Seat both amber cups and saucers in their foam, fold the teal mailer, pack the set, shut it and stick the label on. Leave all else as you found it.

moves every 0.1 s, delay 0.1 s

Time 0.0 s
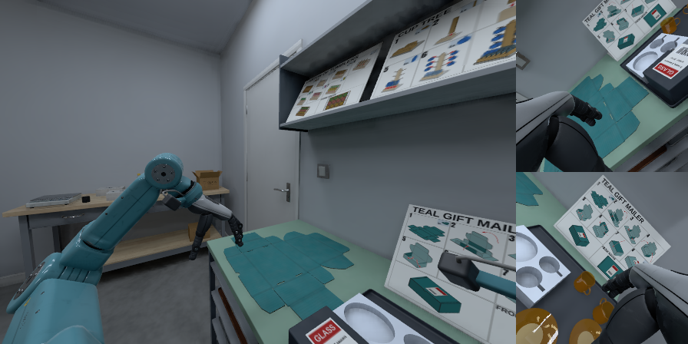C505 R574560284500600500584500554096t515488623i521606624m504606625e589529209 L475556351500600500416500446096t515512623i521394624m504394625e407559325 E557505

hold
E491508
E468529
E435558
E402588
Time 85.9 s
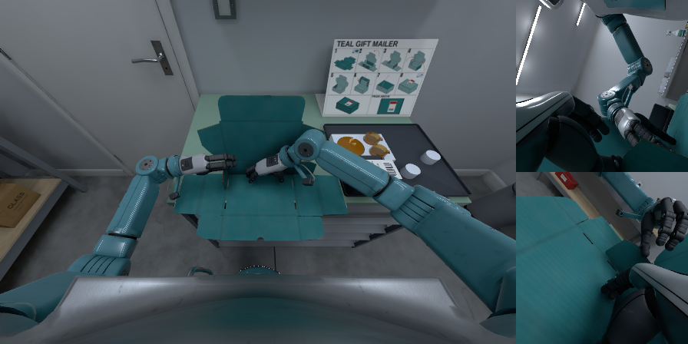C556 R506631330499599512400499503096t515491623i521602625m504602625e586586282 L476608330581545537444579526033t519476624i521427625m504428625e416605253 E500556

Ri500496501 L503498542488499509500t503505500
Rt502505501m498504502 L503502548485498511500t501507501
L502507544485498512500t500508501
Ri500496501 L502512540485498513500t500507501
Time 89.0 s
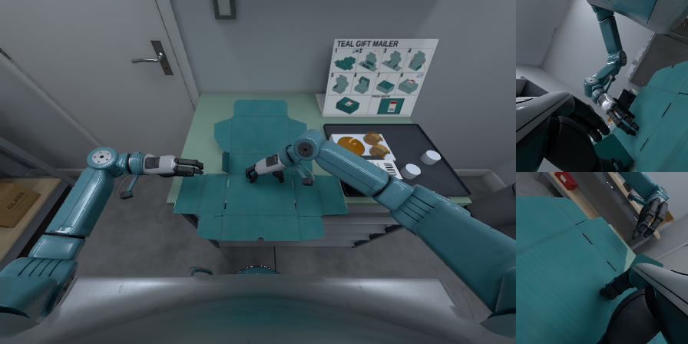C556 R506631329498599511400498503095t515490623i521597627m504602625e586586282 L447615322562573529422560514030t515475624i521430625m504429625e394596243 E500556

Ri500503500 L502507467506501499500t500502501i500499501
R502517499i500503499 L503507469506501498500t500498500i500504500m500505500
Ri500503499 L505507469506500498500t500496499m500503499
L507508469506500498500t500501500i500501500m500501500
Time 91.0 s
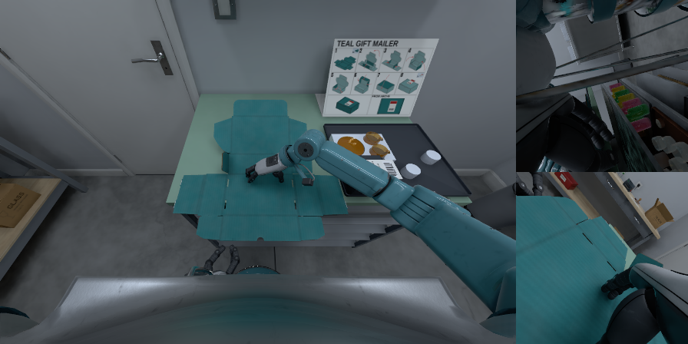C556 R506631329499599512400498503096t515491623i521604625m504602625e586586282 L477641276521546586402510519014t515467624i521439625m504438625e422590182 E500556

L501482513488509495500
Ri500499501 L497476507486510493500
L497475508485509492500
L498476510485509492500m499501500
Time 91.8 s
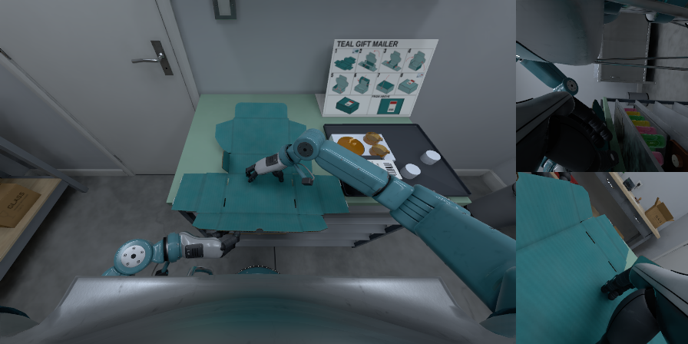C556 R506631330499599512400499504096t515491623i521603625m503602626e586586282 L479626284547569555412536531014t515468624i521439625m504438626e407599205 E500556

L500482526481501497500
R502517498t502505501i500498501m501500501 L500485530480500498500
L499489533480500499500
Rt502505501m502500501 L499494535481499499500
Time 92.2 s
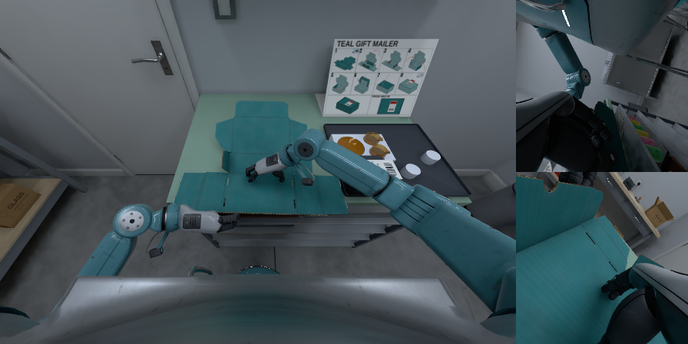C556 R506631330499599512400499504096t515491623i521603625m502603626e586586282 L479620293550580533413545521014t515468624i521439625m504439625e406603225 E500556

L500501536481499499500
R502517497i501499500m503500501 L501510537481499499500
L500514533483500500500
Ri501500500 L500511520
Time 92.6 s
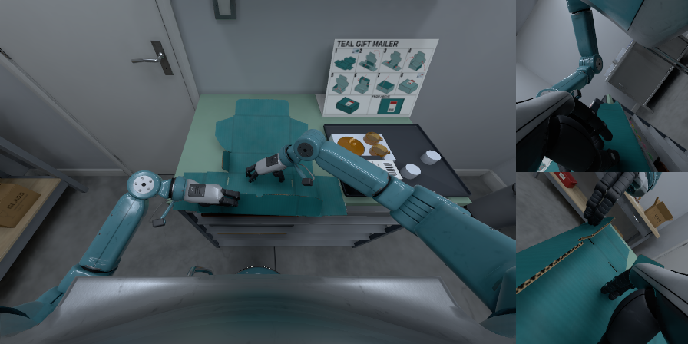C556 R506631330499599512400498504096t515491623i521601626m503603625e586586282 L479621306550586511413549507012t518466624i521439625m504439625e408604244 E500556

R502517497m504499501 L500503504500499500500m501499500
Ri501502499 L498496489510499500500t492504501m500499501e497503477
Rm504499500 L495492476517499500500t492505501
Ri500502499 L492494468519500499500t493506501
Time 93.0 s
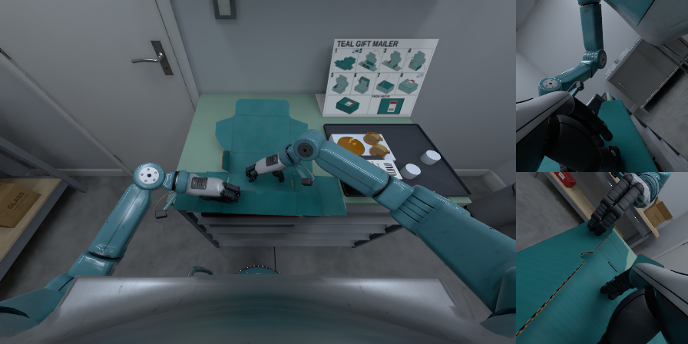C556 R506631330499599512400498505096t516491623i522600626m503603625e586586282 L478620304550586514413549509011t517465624i521439625m504438625e407604237 E500556

L490499466519500499500t495506501
Rm504499501 L489503467519500499500
Ri500503498 L490505472517500500500t502499500
Ri500503498 L494503485t504498500
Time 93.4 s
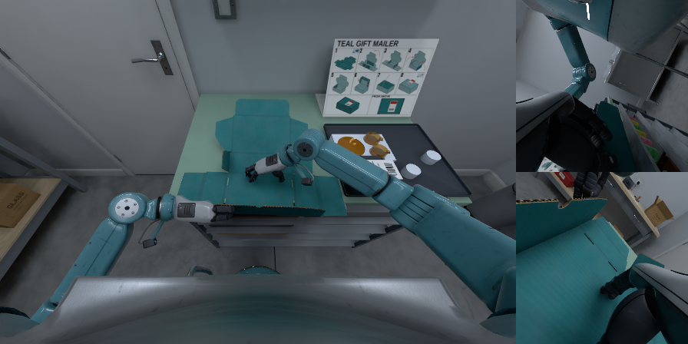C556 R506631330499599512400499505096t516491623i521600626m504603625e586586282 L474620291550578537413545521017t511470625i521439625m504438626e403600215 E500556

Ri500504498
Ri500505497m504498501 L500501501500501500500
R502518496i500506497
Ri500507497m503498502
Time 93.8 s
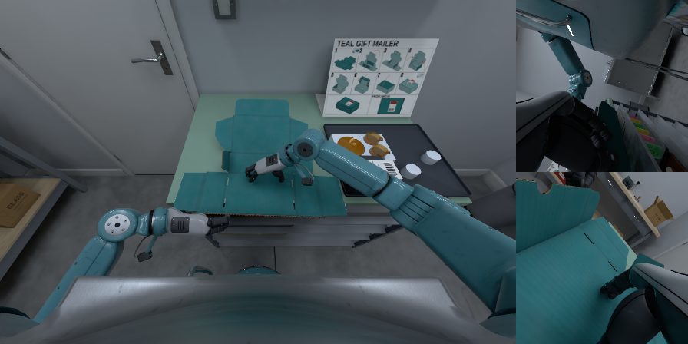C556 R506631330499599512400499505096t516491623i521601626m504603625e586586282 L473620289550576541414544524015t515468625i521439625m504438626e403599213 E500556

Ri500508496
Ri500508496m503497502 L493504503
Ri500507496 L476513506501501500500
R502518496i500503499 L462520508501502500500e490494499
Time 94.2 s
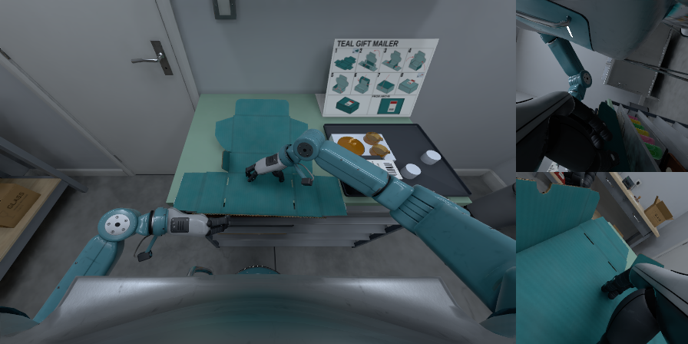C556 R506631330499599512400499505096t516491623i521605624m504603625e586586282 L471621289550576541414544525015t515468625i521439625m504438626e401598213 E500556

Ri500498501 L457521510
Ri500497501 L463515512497501500500
Ri500496501 L477502517491501501500
L490492521485500501500
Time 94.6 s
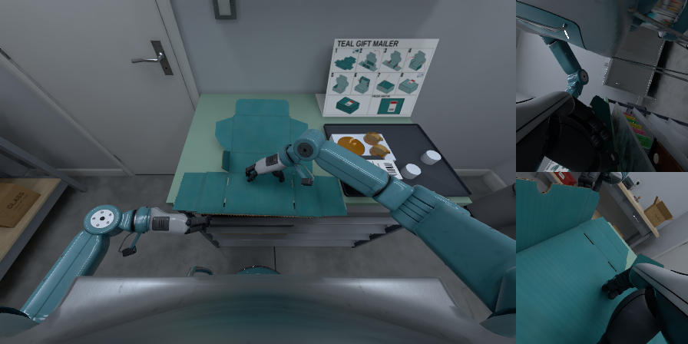C556 R506631330499599512400498505096t516490622i521604625m504603625e586586282 L455628293552577538414545526015t515468625i521439625m504438626e396596217 E500556

L497488522482500501500
L501488522481500501500
Ri500499501m503497502 L504488523482500501500
L513488524484500501500
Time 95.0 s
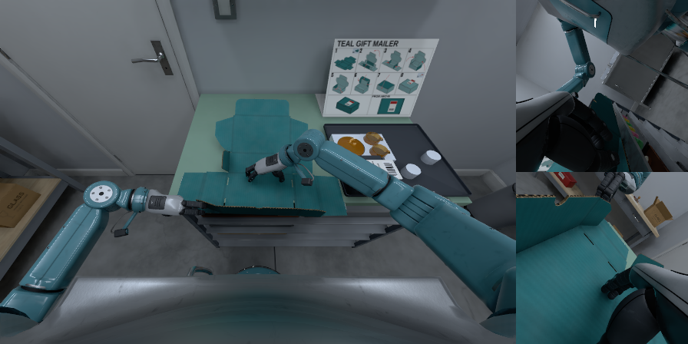C556 R506631330499599512400498505096t516490622i521603625m504603625e586586282 L454623301550585517414549514015t515468625i521439625m504439625e393596233 E500556

L528489524487500500500
L540491519491499500500m500499500
L546496506
R503518496t500506501 L546503491
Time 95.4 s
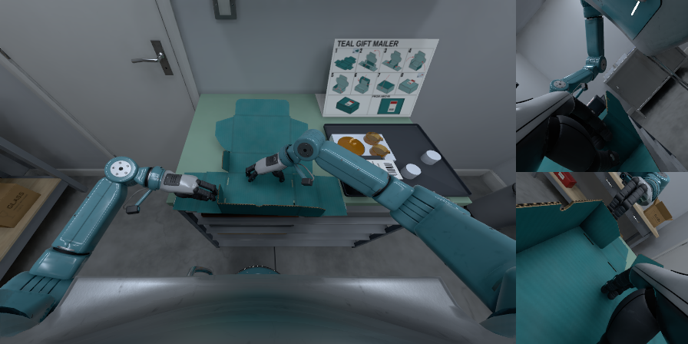C556 R506631330499599512400498505096t516490622i521602625m504602625e586586282 L466619308550587503413550506014t515468625i521439625m504440625e400599246 E500556

L540511477
L530513474
Rm502497501 L515508484
L499500502
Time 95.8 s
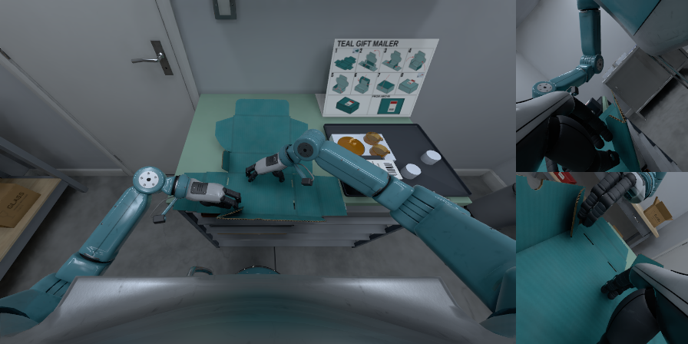C556 R506631330499599512400498505096t516490622i521602625m504603625e586586282 L481623299550587503413550506014t515468625i521439625m504439625e404602241 E500556

L481490521i500499501
L469479530
L465468527
L472467517
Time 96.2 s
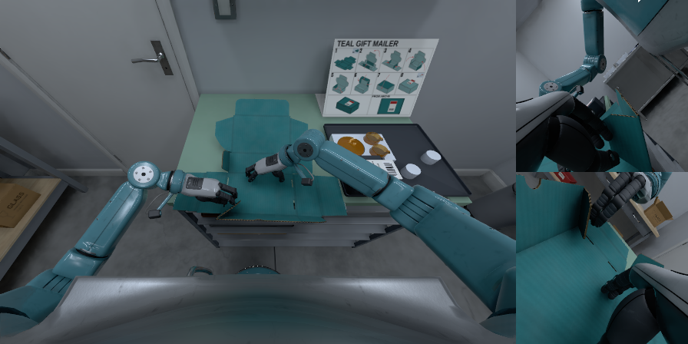C556 R506631330499599512400499505096t516490622i521602625m504603625e586586282 L473617307550587503413550506015t515468625i521438626m504439625e400598248 E500556

Ri501499501 L485480508i500500499
hold
Rm503496502
L500501502
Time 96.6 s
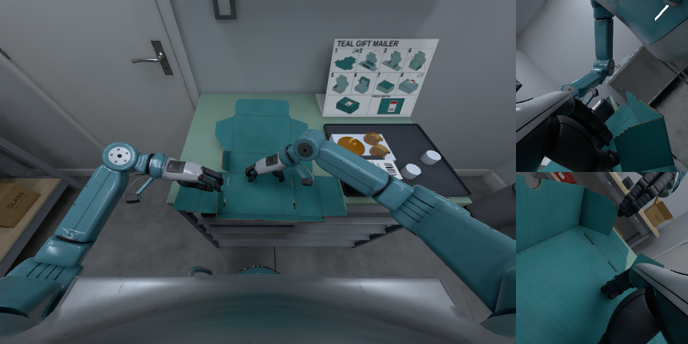C556 R506631330499599512400498505096t516490622i521602626m504603625e586586282 L467609310550587503413550506015t515468625i521439625m504439625e397596250 E500556

hold
hold
hold
L491502496508499500500
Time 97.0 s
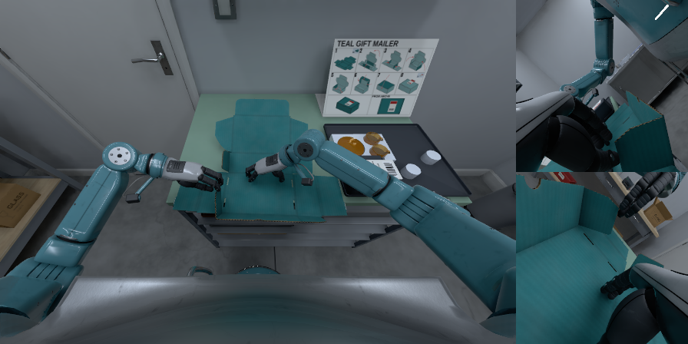C556 R506631330499599512400498505096t516490622i521601626m504603625e586586282 L467609310550587503413550506015t515468625i521438625m504439625e397596250 E500556

Rm502496501 L481504490516499501500
L476505486519498502500
L477505487519498502500
L478506488519498501500
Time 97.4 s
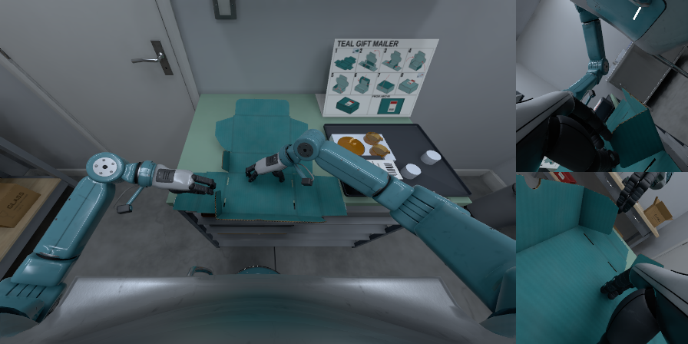C556 R506631330499599512400498505096t516490622i521601626m504603625e586586282 L459610306548584523412546514015t515468625i521438625m504439625e392595235 E500556

Ri500501500 L479508488519498501500
Rm502496502 L479510488518498502500
L479513489518497503500e510500459
L478520490518495504500
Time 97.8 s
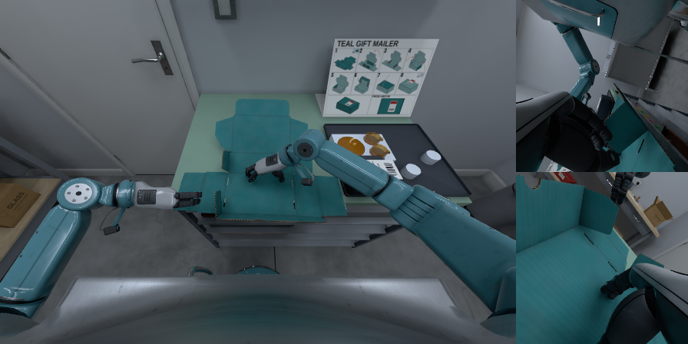C556 R506631330499599512400498505096t516490622i521602625m504603625e586586282 L450613301545576547411539523015t515468625i521438625m504439625e393594218 E500556

L478525489517493506500
L478529489516492507500
L478531490516493507500
L479532491516493507500
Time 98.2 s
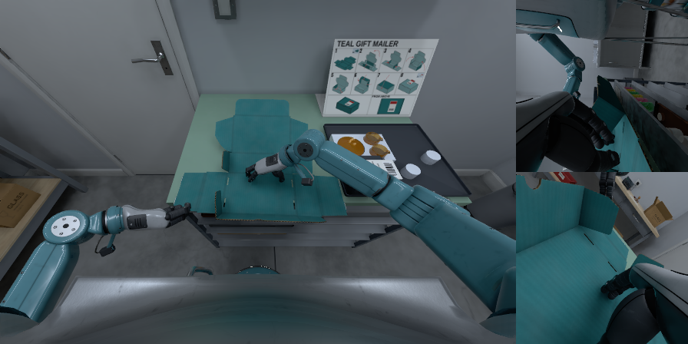C556 R506631330499599512400498505096t515490622i521603625m504603625e586586282 L440623297534564569406526522015t515468625i521438625m504439625e402594201 E500556

L481533492516492507500
L488537493513494506500
Ri500499500 L496539499509496504500
L502524516503499502500
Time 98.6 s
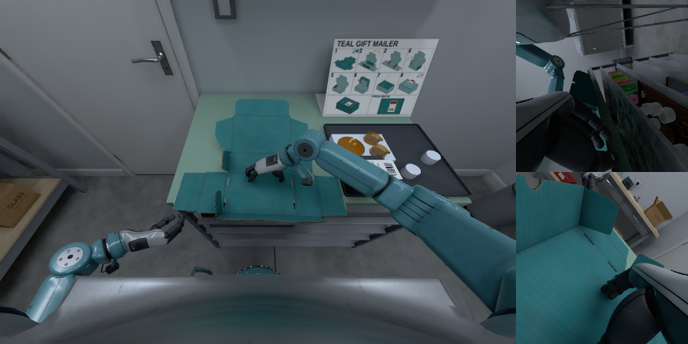C556 R506631330499599512400498505096t515490622i521603625m504603625e586586282 L433637294522550583403514518015t515468625i521438625m504439625e414596195 E500556

Rm503495502 L503503531499502499500
L501481528496508496500
L501466517493513492500
L503459511491514491500
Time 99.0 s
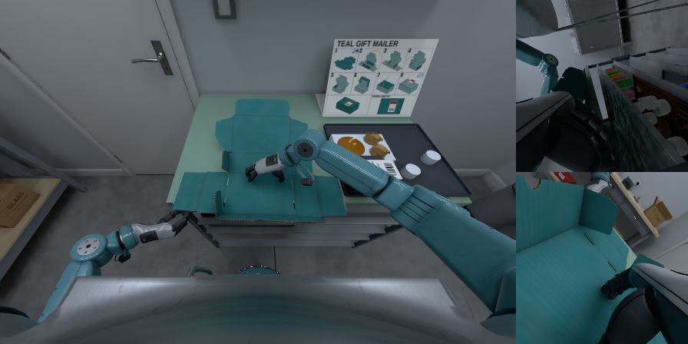C556 R506631330499599512400498505096t516490622i521602625m504603625e586586282 L434636303530551581404517524015t515468625i521438625m504438625e406599206 E500556

L507460511490514491500
L517466510490512491500
L525473510491510492500
Rm502495501 L532482509492507493500
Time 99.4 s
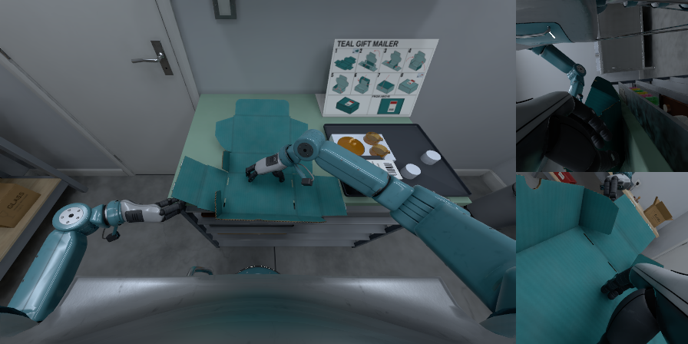C556 R506631330499599512400498505096t516490622i521602625m504603625e586586282 L440621306550556566413533538015t515468625i521438625m504439625e398598218 E500556

L536491507493505495500
L538499506493503497500
L539504506493502498500
L539506506494502498500
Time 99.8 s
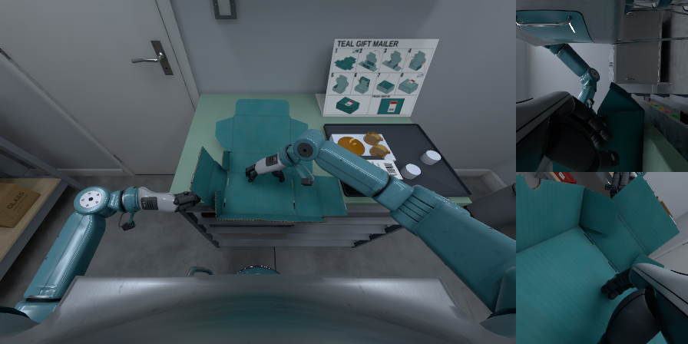C556 R506631330499599512400499505096t515490622i521602625m504603625e586586282 L455618308558559557418542539015t515468625i521438625m504439625e402601225 E500556

Rm503495502 L536505506495502498500
L523503505496501499500
hold
hold
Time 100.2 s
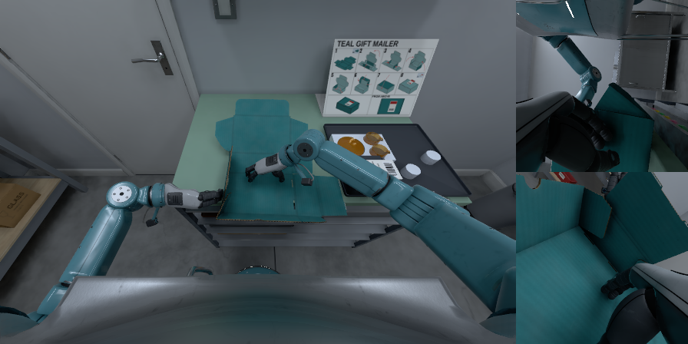C556 R506631330499599512400498505096t516490622i521602625m504603625e586586282 L467619310560561551420547538014t515468625i521439625m504440625e405603229 E500556

Lm500498501
Li500499501
Lm500497501
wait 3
Lm499497501
Ri500499500
Ri500498500
Ri500497501 Lm500497501
Ri500496501 Li501498500
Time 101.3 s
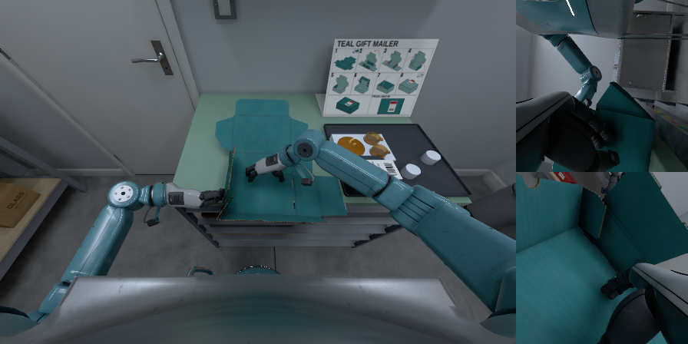C556 R506631330499599512400498505096t516490622i521601625m504603625e586586282 L467619310560561551420547538014t515468625i521439626m504439625e405603229 E500556

Ri500495501
Ri499495501
Ri499494502
Ri500493502m503495502
Ri500492502
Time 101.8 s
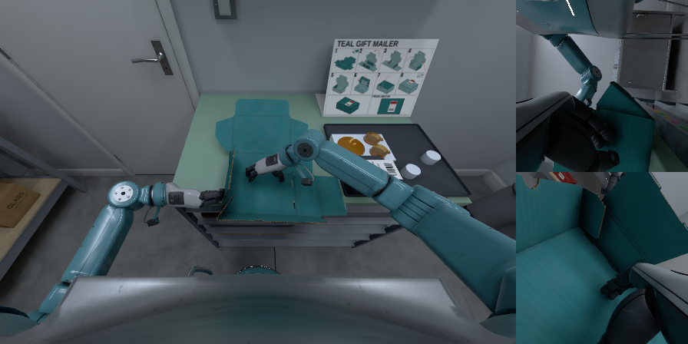C556 R506631330499599512400498505096t515490622i521600626m504602625e586586282 L467619310560561551420547538015t515468625i522439625m504438626e405603229 E500556

Li500499501
Li499499501m501498501
hold
hold
Li500499500m500499500
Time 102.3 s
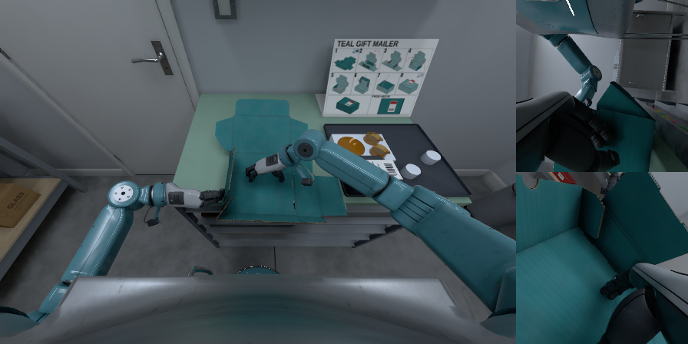C556 R506631330498599512400498505096t515490622i521599626m504602626e586586282 L467619310560561551420547538015t515468625i521439626m504438626e405603229 E500556

Rm503496501
hold
L500502501500500500500m500499500
Lm500499500
Li500499500m499500500
L501501501
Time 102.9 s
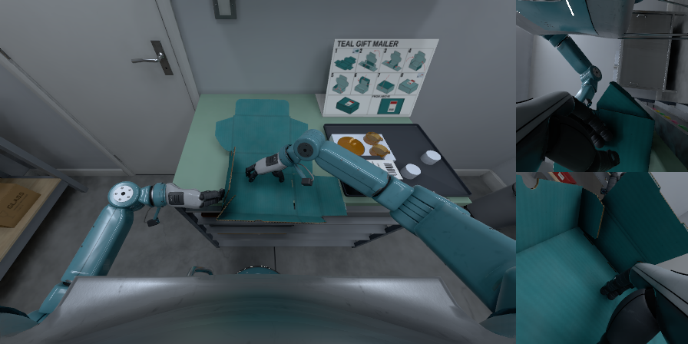C556 R506631330499599512400498505096t515490622i521599626m504602626e586586282 L467619310560561552420547538015t515468625i521439626m504438625e405603229 E500556

Rm503497501
hold
Lm501500500
L500501501
L484502497503499501500
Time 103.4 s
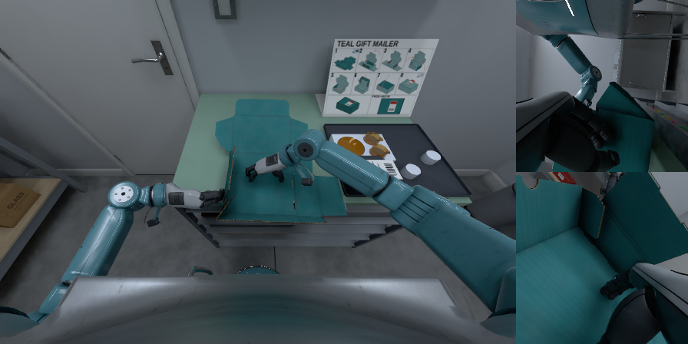C556 R506631330499599512400498505096t515490623i521599626m504602626e586586282 L467619310560561552420547538014t515468625i521439625m504439625e405603229 E500556

L463503491506498502500i501498500
L452500483508497503500i501500500
Rm502497501 L454496476508497503500m500498501
L467487471506497503500m500499500
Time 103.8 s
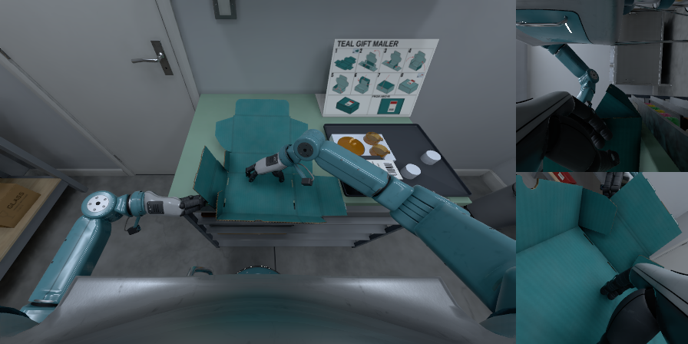C556 R506631330499599512400498505096t515490623i521599626m504602625e586586282 L450619303556557560417540540015t515468625i522438625m504439625e399598217 E500556

L482478468501498503500i499500500
L502474477494497504500t500504500i499497500m500497500
L520476492487496505500t500501500i499500500m499500500
Ri501493502 L530478504483495505500t500506500i500495500m500495500
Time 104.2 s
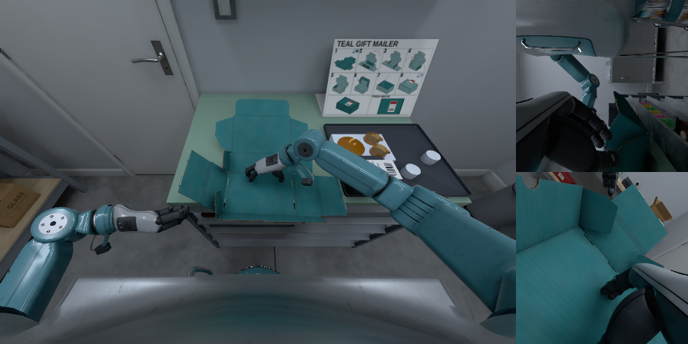C556 R506631330499599512400498505096t515490623i521599626m504602625e586586282 L449609293550565558413537533019t515470625i521436625m504436625e395592208 E500556

L533480509482496506500t500500499i501500500m500499500
L532484512484495507500t500505500i500494500m500494500
Ri501494501 L529489515487495508500t500501500i500498500m500498500
Ri501495501m503497501 L528494519490495509500t500506500i500494500m500495500
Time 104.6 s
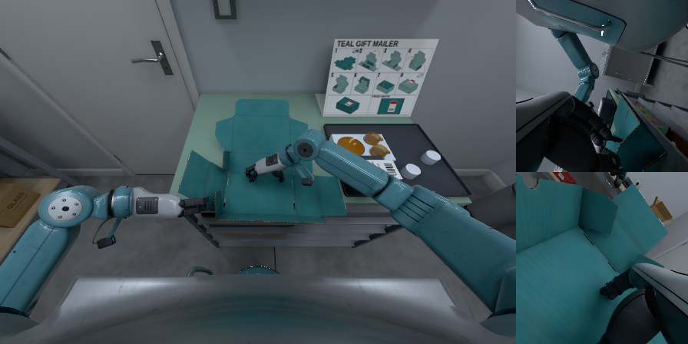C556 R506631330499599512400498505095t515490623i521598627m504602625e586586282 L462603297538581545408534518026t515474625i521432626m504432625e389592224 E500556

Ri501497501 L527497522491495510500t500502500i500498500m500498500
L527499523492495510500t500505500i500495500m500495500
Ri501499500 L527500523492496510500t500501500i500499500m500498500
Ri501499500 L525502520494496509500t500506500i500495500m500495500
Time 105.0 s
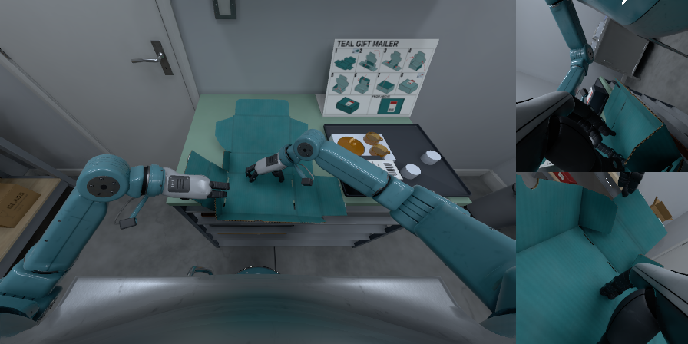C556 R506631330499599512400498505095t516490623i521598626m504603625e586586282 L473603305522591536403521508034t515477625i521428626m504428625e395596247 E500556

Ri501500500 L523503515496496508500t500501500i500499500m500498500
Ri501501500 L522506510498497507500t500506500i500495500m500495500
Ri501502500m502497501 L522507507500497507500t500501500i500499500m500499500
Ri501502500 L521509506500497507500t500506500i500495500m500495500e525507515
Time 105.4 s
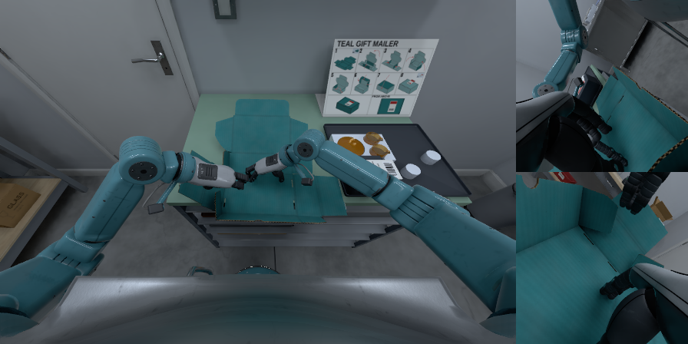C556 R506631330499599512400498505096t516491623i521600626m504603625e586586282 L482605309510594534401510503042t515482625i521425626m504424625e405598259 E500556

L519510507500498507500t501500500i500499500m500499500
Ri500502500 L518521508499498506500t500506500i500495500m500495500
L518534509497499503500t500510500i500490500m500491500
Ri500502500m502496501 L517544509496500501500t500515500i500485500m500486500
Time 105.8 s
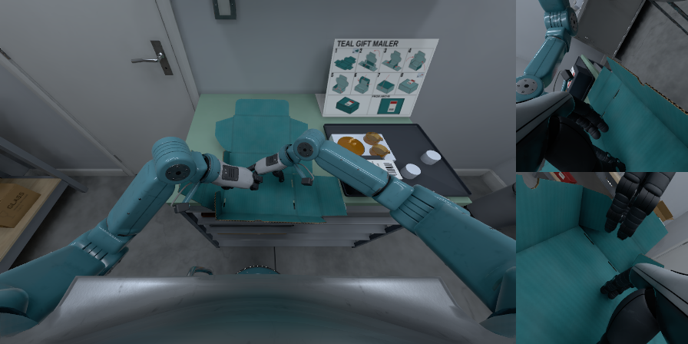C556 R506631330499599512400499505096t516491623i521601626m504603625e586586282 L489613312501595532400501500052t515487625i521419626m504419626e414600263 E500556

L513546510497500500500t500518500i500483500m500483500
L508540508498500500500t501516500i500484500m500483500
Ri501502499m502495501 L503531507t500512499
Rt501505501 L500519505
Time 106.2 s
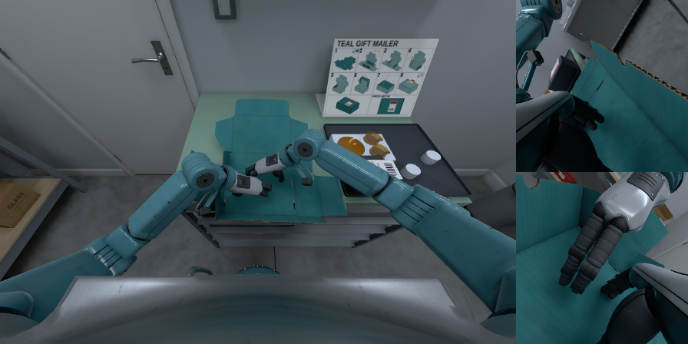C556 R506631330499599512400499505096t516491623i521601625m504603625e586586282 L493630315500596529400501500093t515507625i521399626m504399626e417603260 E500556

hold
L499505502
Ri501502500 L499505502
Rm502495502 Lt501500500
hold
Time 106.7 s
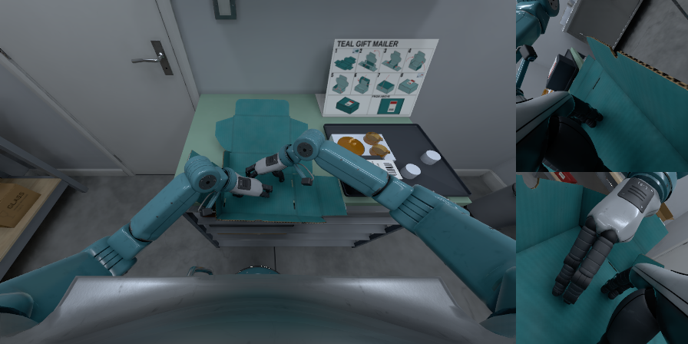C556 R506631330499599512400499505096t515491623i522603625m504603625e586586282 L494631315502596529400502500096t515509624i521398625m504397626e417603260 E500556

Rm502495502 L499507502
L499510502
Rm502494502 L498513502
Ri499500500 L498514502
